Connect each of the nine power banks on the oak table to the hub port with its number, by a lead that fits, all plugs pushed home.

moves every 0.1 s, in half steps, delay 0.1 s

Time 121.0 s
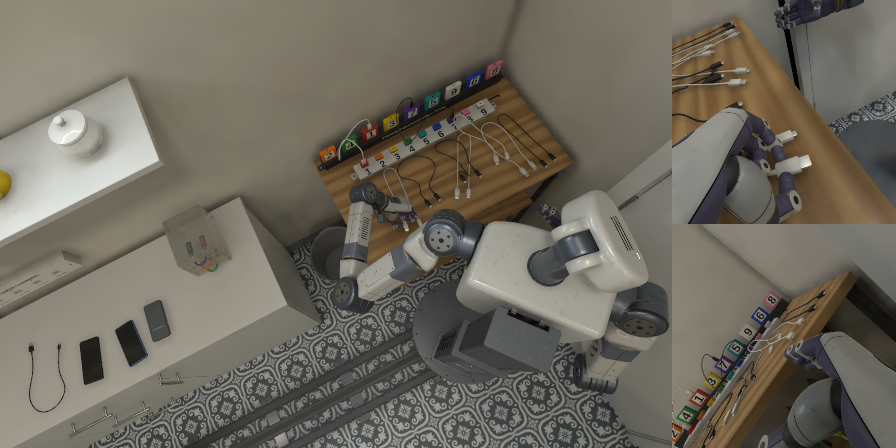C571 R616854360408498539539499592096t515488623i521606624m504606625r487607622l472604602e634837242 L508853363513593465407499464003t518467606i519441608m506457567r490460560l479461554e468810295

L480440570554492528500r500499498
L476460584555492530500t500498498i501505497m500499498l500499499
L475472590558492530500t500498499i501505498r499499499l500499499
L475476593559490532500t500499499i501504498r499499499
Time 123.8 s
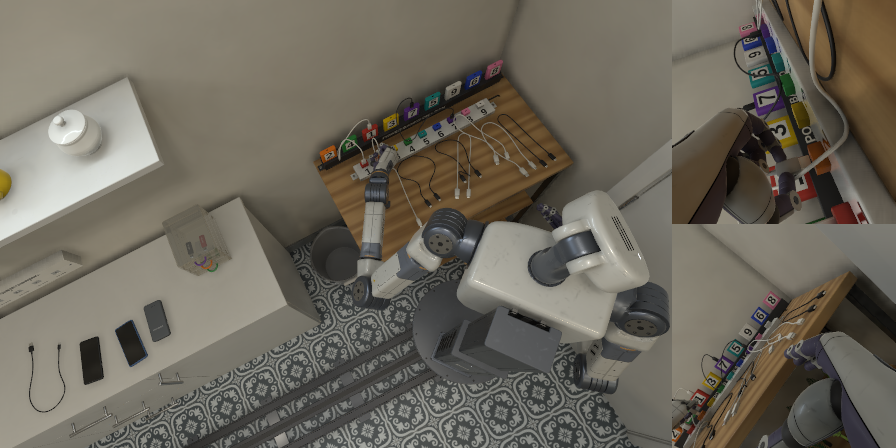C571 R617854360408498539539499592096t515488623i521606624m504606625r487607622l472604602e634837242 L487843429454539580414506448004t518467606i518441608m506456565r490457557l478458552e480823298

hold
Lt500497499i501505498r500500501
hold
L500500500500502500500
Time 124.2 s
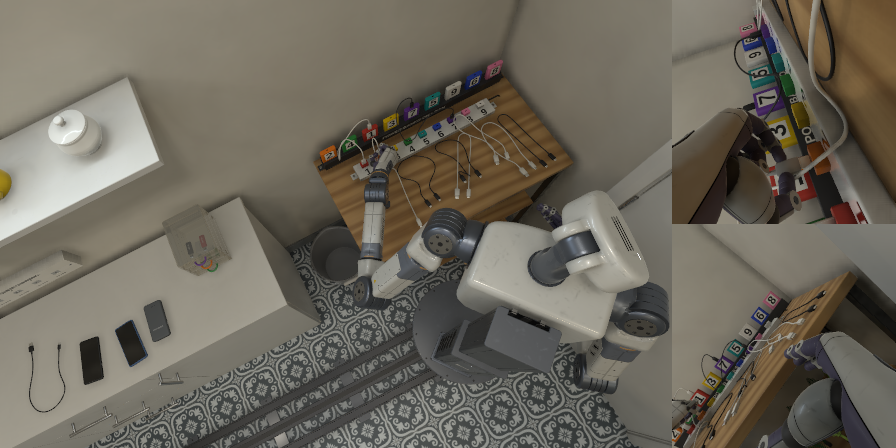C571 R616854360408498539539499592096t515488623i521606624m504606625r487607622l472604602e634837242 L487843429455539580414506449004t518467606i519441608m506456565r490457558l478458552e480824298

L500500500502508499500
L500502500502510499500
L500504500
L500506500
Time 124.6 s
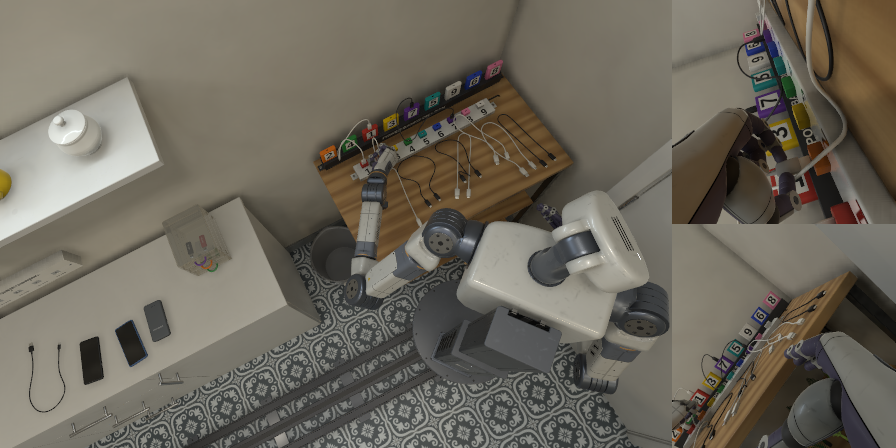C571 R616854360408498539539498592096t515488623i521606624m504606625r487607622l472604602e634837242 L487843429458539582412507452004t518467606i519441608m506456565r490457558l478458552e475819299

L500508500
L500506500
hold
Lt500496498i500506497
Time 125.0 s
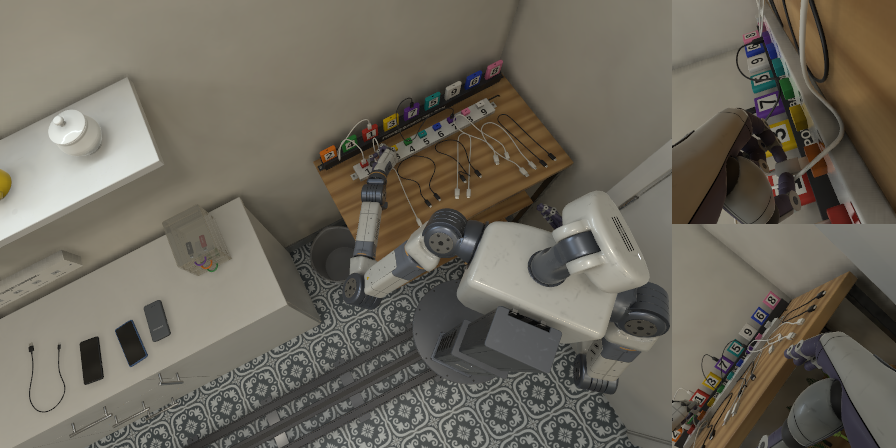C571 R617854360408498539539498592096t515488623i521606624m504606625r487607622l472604602e634837242 L487844429459539582412507453004t518467606i519441608m506456565r490457558l478458552e474818299

Lt500495498i501507497m500499499r500500499
Lm500499498r500500498l501500499
Lt501492496i502510495
Lt502487493i503514492
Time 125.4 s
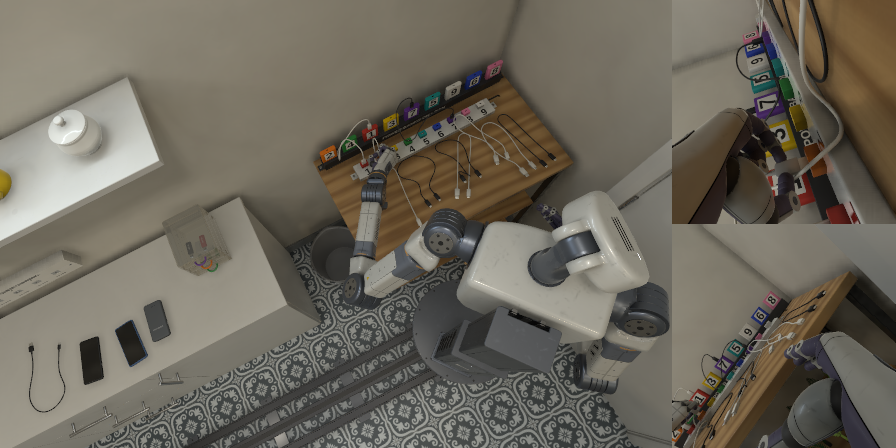C571 R616854360408498539539498592096t515488623i521606624m504606625r487607622l472604602e634837242 L487844429459539582412507453004t517467606i518441608m506455564r490457557l478458552e474818299

Lt502483491i503517489
L500506500
L497510500i504518489
L497514500
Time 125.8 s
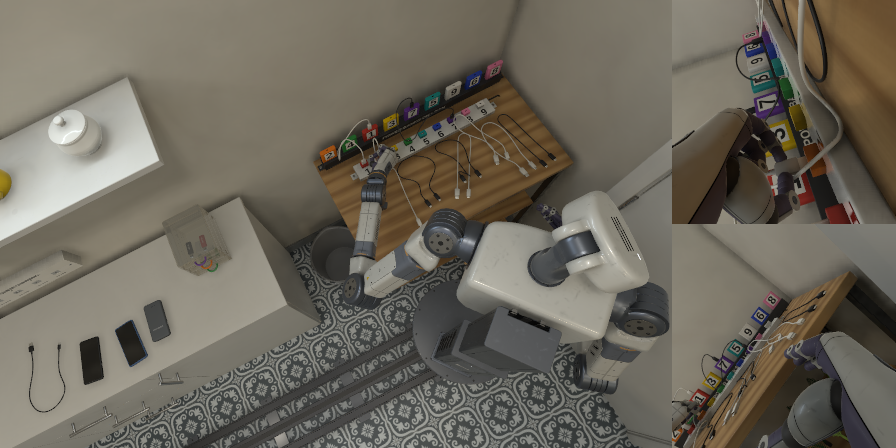C571 R616854360408498539539498592096t515488623i521606624m504606625r487607622l472604602e634837242 L487844429459539582412507453004t517466606i519441609m506455563r490457556l479459551e474818299

L497518500
L497518500
L497522500497500500500
L496524501
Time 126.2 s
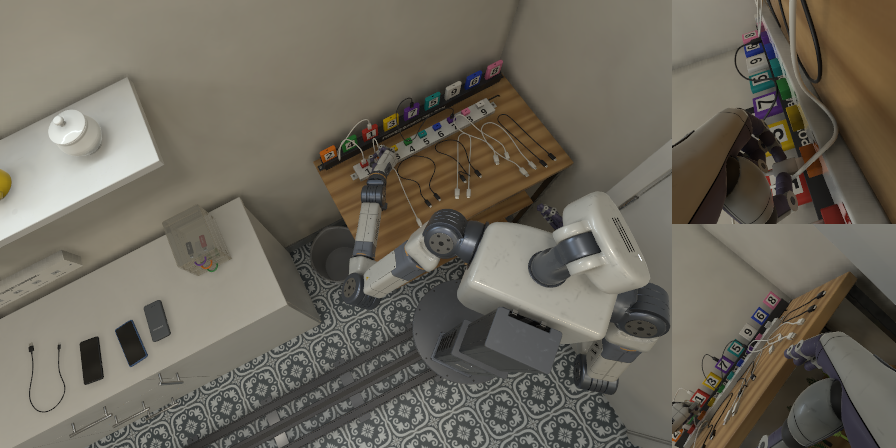C571 R617854360408498539539498592096t515488623i521606624m504606625r487607622l472604602e634837242 L487845429459538583412507453003t515466605i518441609m506455563r490457556l479459551e473818299

L496524501
L496522498
hold
hold
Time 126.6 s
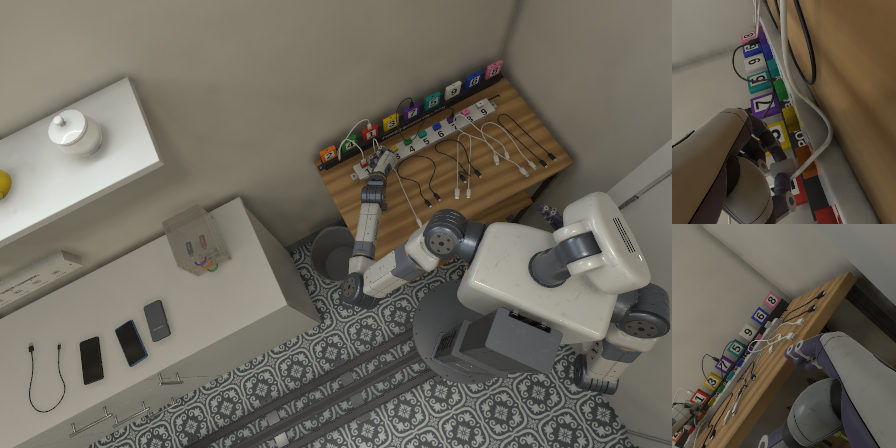C571 R617854360408498539539498592096t515488623i521606624m504606625r487607622l472604602e634837242 L487847429459538583412507453003t514466605i518441609m506455563r490457556l479459551e473817299

hold
L497512500l499500500
L498508501t505489495i503513492m500501502r500500502l500501501
L498504501t504499500i501502497m500500506r500503503l501502505
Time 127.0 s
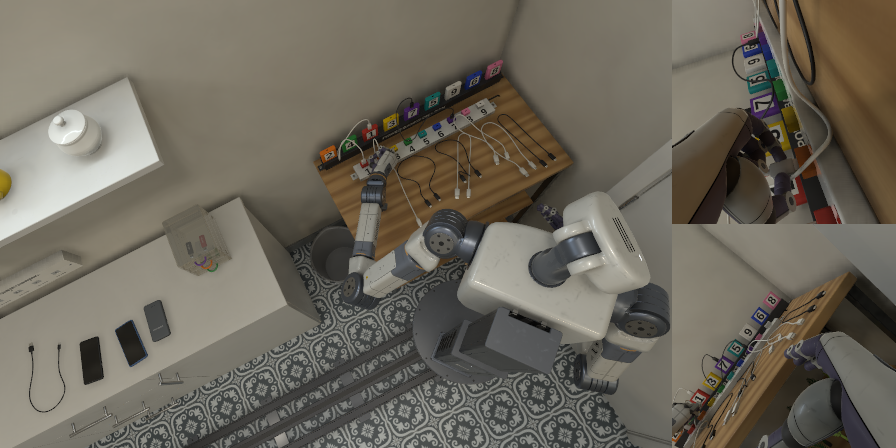C571 R617854360408498539539498592096t515488623i521606624m504606625r487607622l472604602e634837242 L487847429459539582412507453003t514466605i518441609m506455563r490457556l478459551e473817299

L500500500t503505501i499495499m500502508r500501505l501502504
L500492500494502502500t502507501i497494499m500501508r500501504l501501507
L500478503490504503500t501507501i498494499r500500503
L501470504488506504500t500503501i499497500m500500503
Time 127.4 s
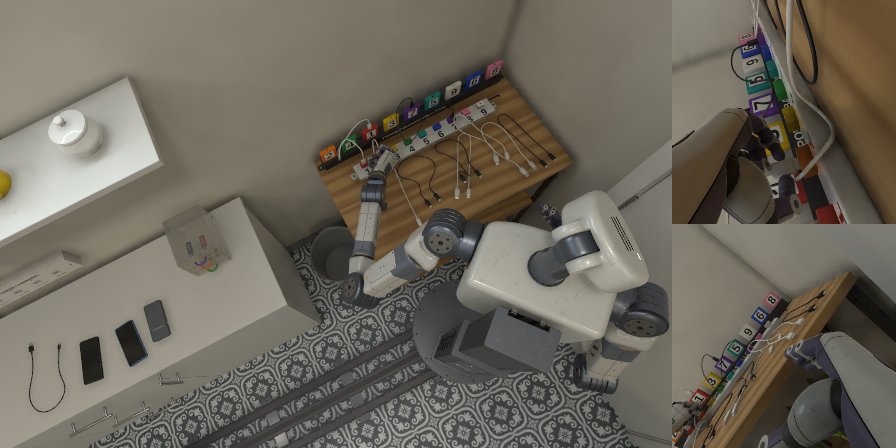C571 R616854360408498539539499592096t515488623i521606624m504606625r487607622l472604602e634837242 L487846429459541581412505453010t517471606i518436608m506457572r490459562l479461557e473818299

L501472502488504504500r500500502l500500501
L500482500t500499500r500500502
Li500501500
Lr500500502
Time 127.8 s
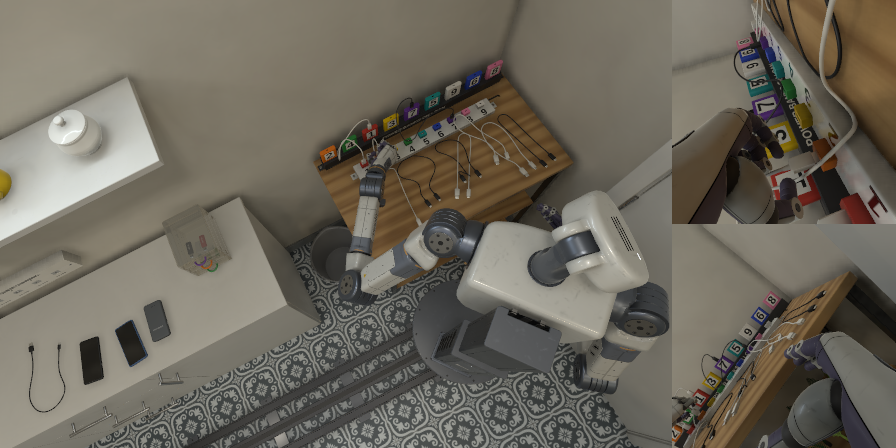C571 R616854360408498539539499592096t515488623i521606624m504606625r487607622l472604602e634837242 L487841430460545580411500455012t517472607i517434608m506457574r490459564l479461559e471816301

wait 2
L501502502t500495500i500505500
hold
Li500505500
L498500501i501505500
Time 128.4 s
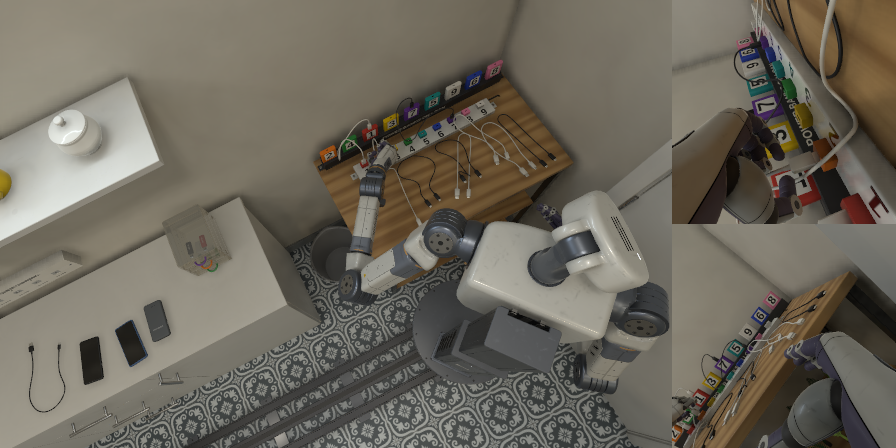C571 R616854360408498539539499592096t515488623i521606624m504606625r487607622l472604602e634837242 L487841430460545580411500455007t517469607i518438608m506457574r490459566l479461559e471816301

Lt500499500i501505500
Lt500502500i501505500
L499506498t500504500i500505500
L499510498i500505500
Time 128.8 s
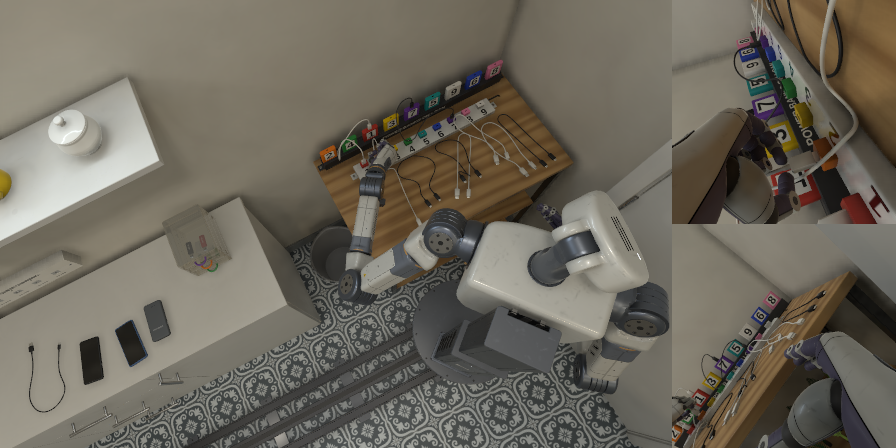C571 R616854360408498539539499592096t515488623i521606624m504606625r487607622l472604602e634837242 L487841430460545580411500455002t517467607i519443608m506457574r490459566l479461559e471816302

L499512498t500499499i500501499
L497514500t501493498i501504497m500500499r500500499l500500499
L496518498497500500500t501486494i502510493m500500497r500500497l500500497
L496520498t502482490i503516489l501500497e502500499
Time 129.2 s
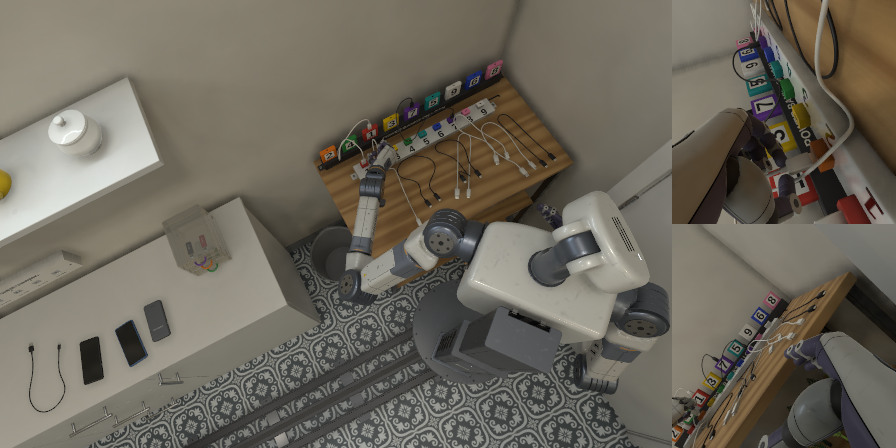C571 R617854360408498539539498592096t515488623i521606624m504606625r487607622l472604602e634837242 L487842430460544580411500455002t517468606i519445608m506457574r490459565l479461559e471816302

L495524497t503482490i503516490m500500497r500500497e502500499
L492530496m500500497r500500497l501499498e500498497
L492534496m500500497l500500498e497498497
L492536496m500500497r500500497l500500498e499498498
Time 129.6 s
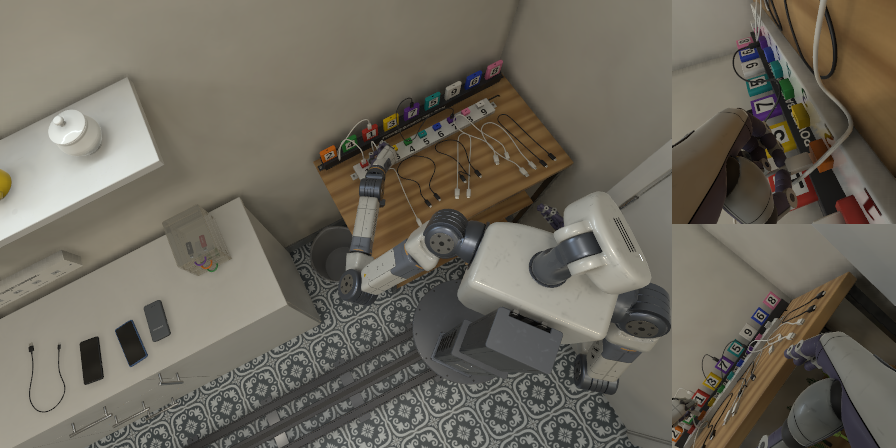C571 R617854360408498539539498592096t515488623i521606624m504606625r487607622l472604602e634837242 L487842430460544580411501455000t516463604i519447606m506457570r491460562l479461556e471816302

L490538498496500501500t504484491i504516490m500500497l500500498e499500498
Lm500500497r499499497l500499498e500500497
hold
L490536498m500500497l500499498
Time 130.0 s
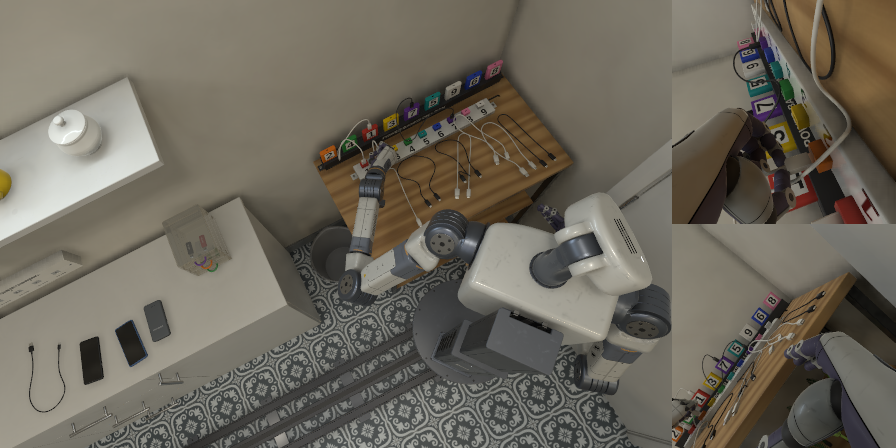C571 R617854360408497539539498592096t515488623i521606624m504606625r487607622l472604602e634837242 L487843430460544581411501455000t515463604i519447606m507457567r491460559l479460554e470816302

Lm500499498r500499498
L490536498t505484491i504518490m500499498
L489540499
L489542499
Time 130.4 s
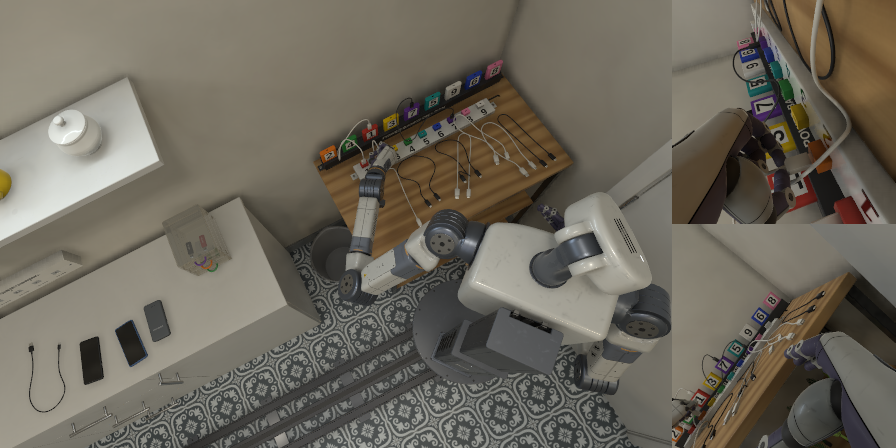C571 R617854360408497539539498592096t515488623i521606624m504606625r487607622l472604602e634837242 L487843430460544581411501455000t515463604i519446606m507456563r490458556l478459551e470816302

L489542499t505483490i504518489m500499499r500499499l500499499
hold
hold
hold
L493526498t505485491i504517490m500501501r500500501l500500501
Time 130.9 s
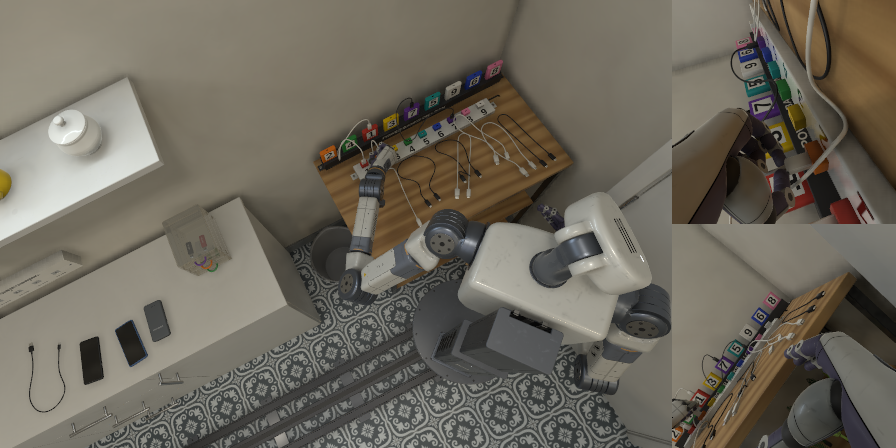C571 R617854360408498539539498592096t515488623i521606624m504606625r487607622l472604602e634837242 L487844430460544581411501455000t515462604i519446606m507455562r490457555l478458551e470816302

L496518498t504494497i502506496m500501505r500502503
L497510500t503504502i499494500m500501508r500502506l501503505
L500502500t502508502i498489501m500501510r500502509l501503508
L500502500t502509502i498489502
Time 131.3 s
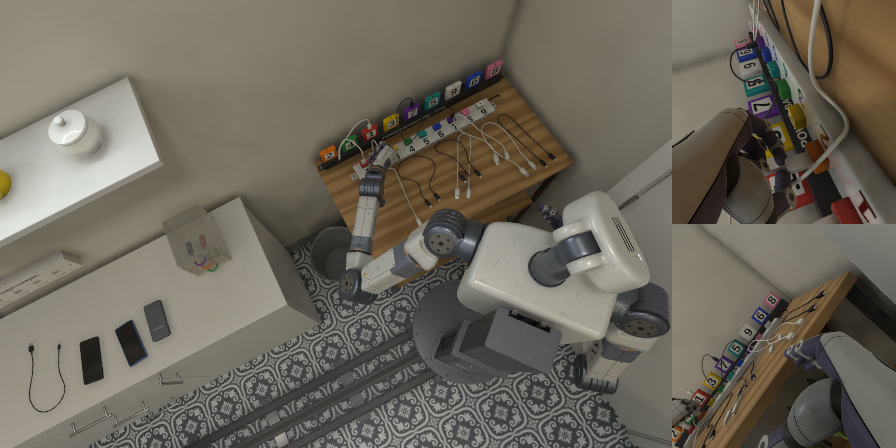C571 R616854360408498539539498592096t515488623i521606624m504606625r487607622l472604602e634837242 L486844430460545580411500455000t516464605i520443606m507456568r490459560l478460554e471817302

L502496499500500500500t502508502i498491502m500500504
L510486484492500496500t501503500i500497500r500500502
L519474466480500491500t500500499i500501500m499500502
L529466448467498485500m500500501
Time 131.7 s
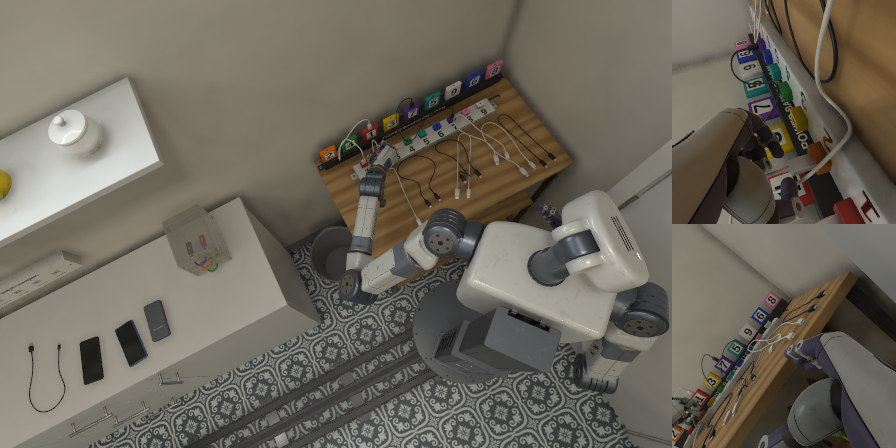C571 R616854360408498539539499592096t515488623i521606624m504606625r487607622l472604602e634837242 L488842428461549578411500455013t518472607i518434608m507456574r490460566l479461559e471817302

L535466435458496483500t499499500
L540476426452490482500
L545486419446484482500
L548498417445482477500
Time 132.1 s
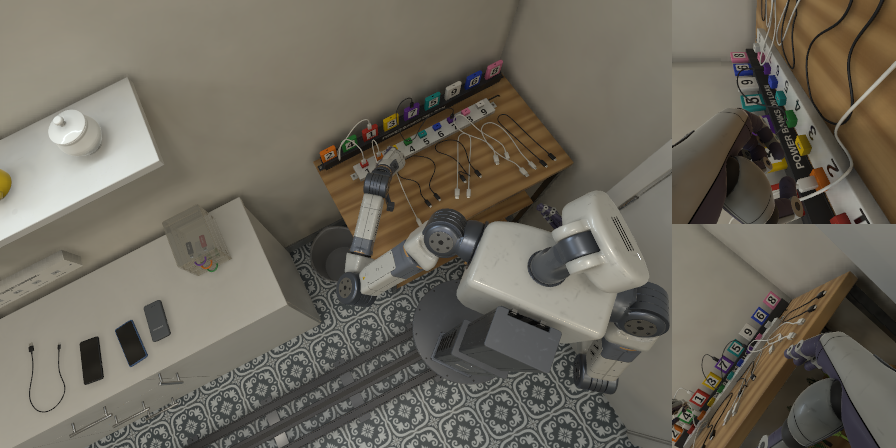C571 R616854360408498539539498592096t515488623i521606624m504606625r487607622l472604602e634837242 L495838415465573558413497452010t517471606i518435608m507457575r490460566l479461559e470814300

L548504417443484474500
L549506414445490470500
L546506414446496469500e490488503
L546510414448504465500
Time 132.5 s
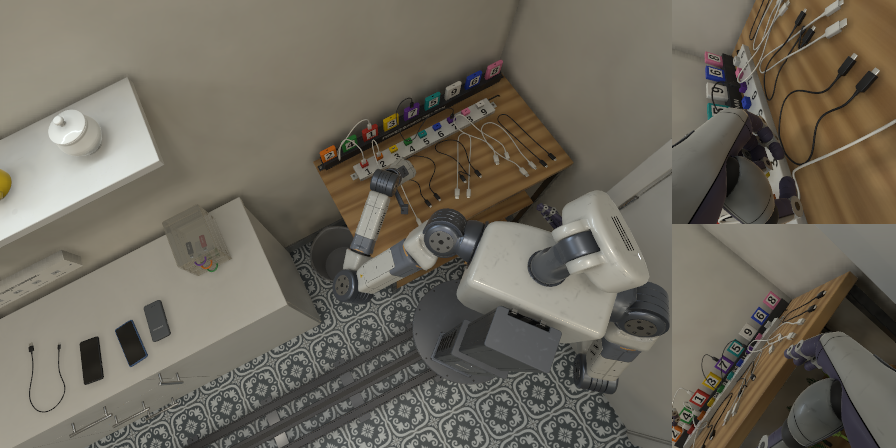C571 R616854360408498539539499592096t515488623i521606624m504606625r487607622l472604602e634837242 L505839397476594525416492446010t517471606i518435608m507457575r490460566l479461559e467812301

L546512414448510462500
L541520420448514462500
L537530431450516464500
L528548449452516467500
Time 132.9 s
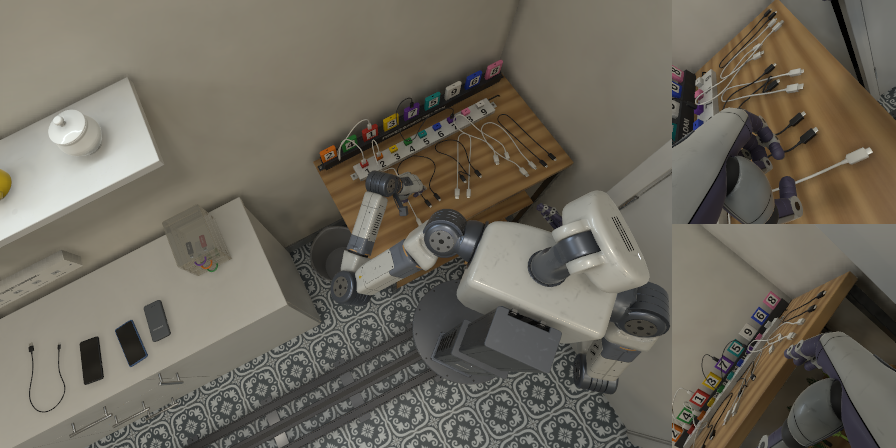C571 R616854360408498539539498592096t515488623i521606624m504606625r487607622l472604602e634837242 L514842379499600491411496454010t517471606i518435608m507457575r490460566l479461559e466810300

L519560466455512470500
L509564482462506479500
L503554495473502486500
L502534499485502494500
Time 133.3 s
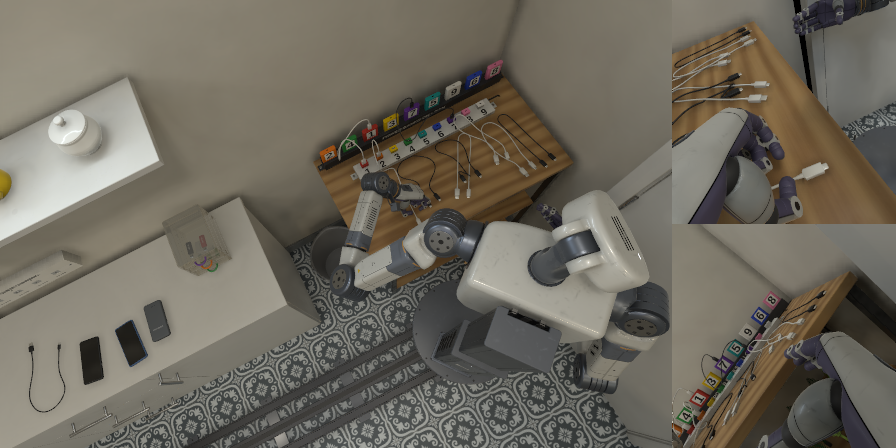C571 R616854360408498539539499592096t515488623i521606624m504606625r487607622l472604602e634837242 L518853371515592463408500461010t517471606i518435608m507457575r490460566l479461559e465811304

L500514500495500497500
L500502500
hold
hold
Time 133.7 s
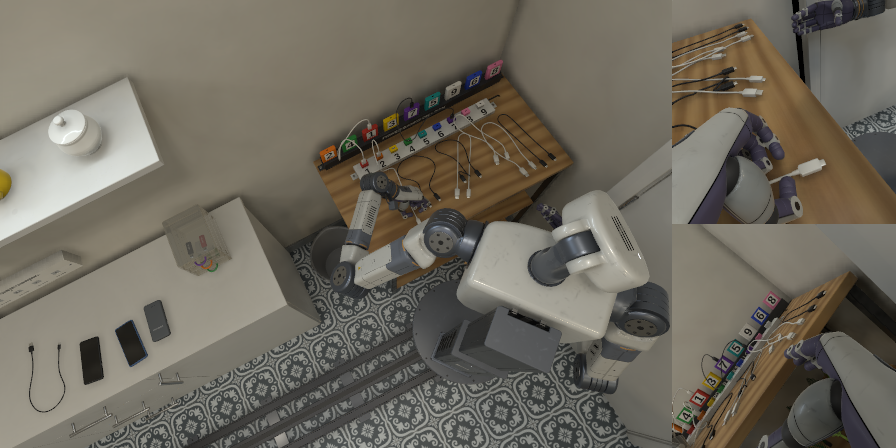C571 R616854360408498539539498592096t515488623i521606624m504606625r487607622l472604602e634837242 L518855371517590460408500461010t517471606i518435608m507457575r490460566l479461559e466812306

L509510482
L515520465
L515530465
L508532481
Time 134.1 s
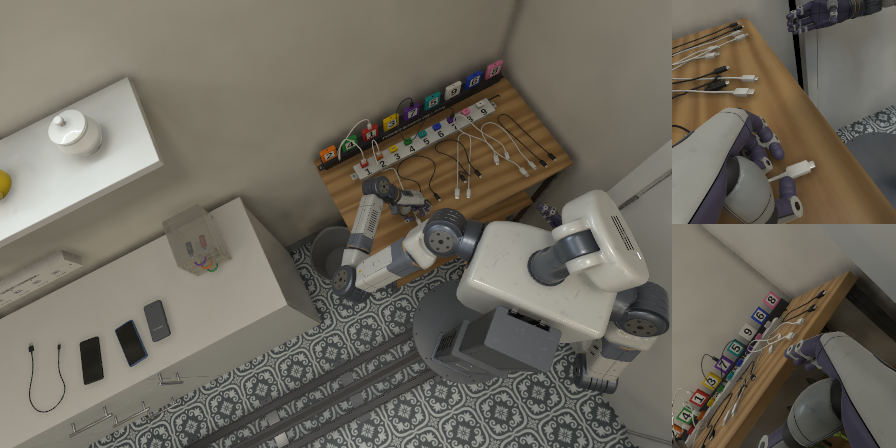C571 R616854360408498539539499592096t515488623i521606624m504606625r487607622l472604602e634837242 L520858367517590460408500461010t517471606i518435608m507457575r490460566l479461559e467812303

L503524495
hold
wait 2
Lt500496501i500504501
hold
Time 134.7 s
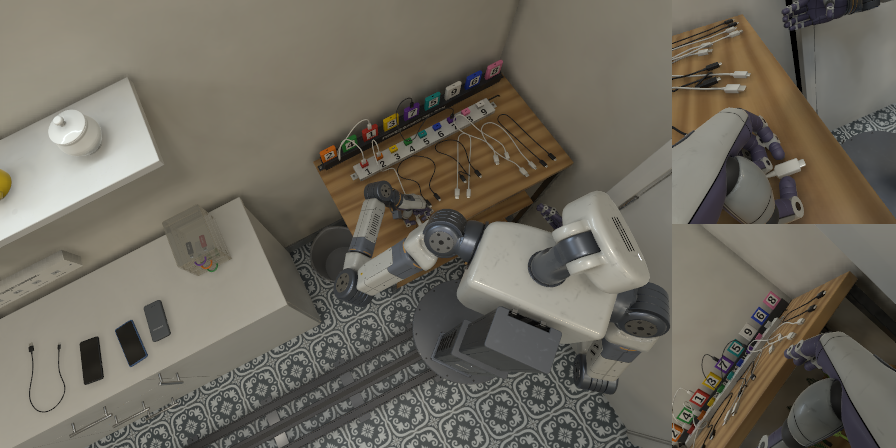C571 R616854360408498539539498592096t515488623i521606624m504606625r487607622l472604602e634837242 L521861366517590460408500461011t518472606i518436607m507457575r490460566l479461559e468813301

Li500505500
Lt499497500i500505500
Lt499497500i500505500
Lt499501500i501504500
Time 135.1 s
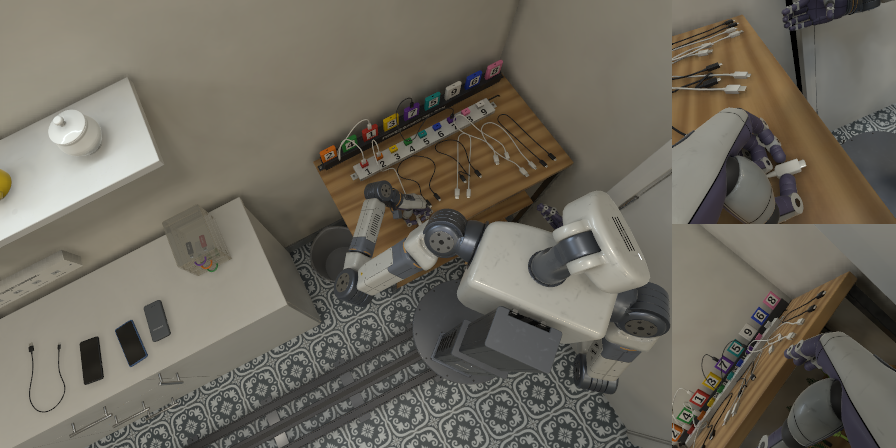C571 R617854360408498539539498592096t515488623i521606624m504606625r487607622l472604602e634837242 L521861366517590460408500461005t519469606i518440607m507457575r490460566l479461559e468813301

Li500500501
Lt499498499i500502499m500500499r500500499
Lt499494498i500503498m500500497r500500497l500499498
Lt500492498i501505498l501500497
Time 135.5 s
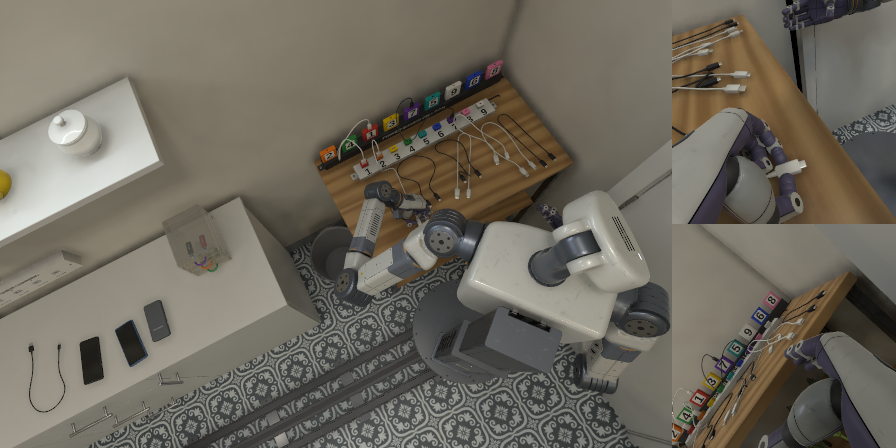C571 R617854360408498539539498592096t515488623i521606624m504606625r487607622l472604602e634837242 L521861366517590460408500461004t519469605i519443607m507456575r490460566l479461559e468813301

L497506500t500494498i501506498m500500497r500500497l501499497
Lt500494498i501507498m500500497r500500497l501499498
L497494500m500500497r500500497l500500498
L496472501501500502500i501507497m500500497r500500497l500500498
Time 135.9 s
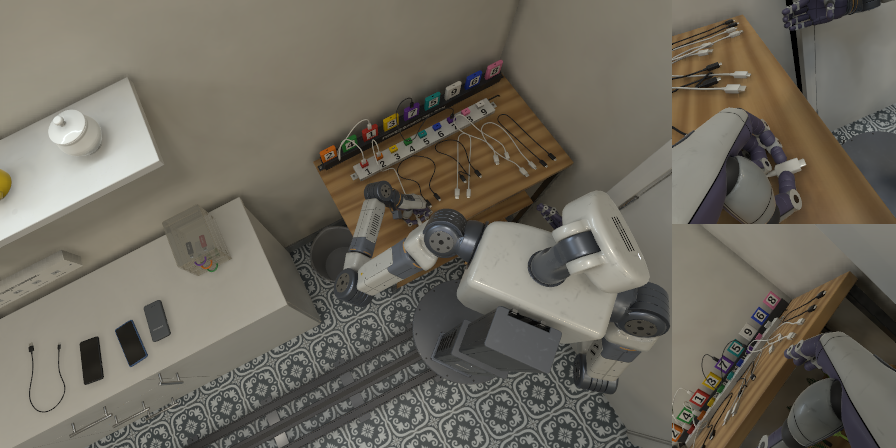C571 R616854360408498539539498592096t515488623i521606624m504606625r487607622l472604602e634837242 L521861366517590460408501461002t519466606i519442607m507456571r490460562l479460556e468813301

L485446510511500507500t500493497i502508496m500500497r500500497l500500498
L469426522524498514500t499495498i501506497m500500497l500499498
L449422536535496521500t499497499i500504498m500500497r500499498l500499498e490480482
L433432547542494523500i500505498m500500497
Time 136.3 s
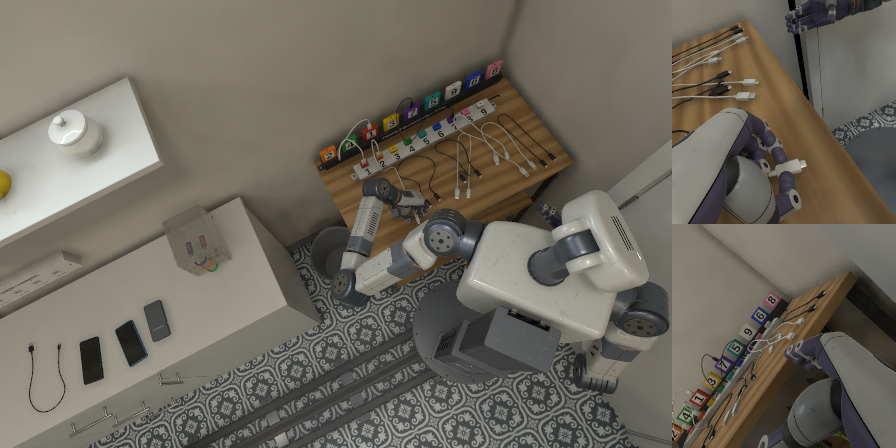C571 R616854360408498539539499592096t515488623i521606624m504606625r487607622l472604602e634837242 L518852368513593467408499461002t518466606i519443608m507456567r491460559l479460553e466810300

L419446556543494524500t500495498i501506497l500499499
L412456559545494523500m500499498r499499499l500499499
L407460563546494525500t501494497i502507496
L405462564546494525500t501493497i502508496r499499499
